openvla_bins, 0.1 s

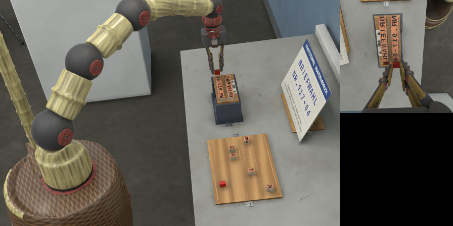R 191 -188 2099, 13 75 64, -99 13 5, 21. Camera 1385, -13 -75 -64

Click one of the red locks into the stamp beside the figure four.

129 131 131 128 128 128 21
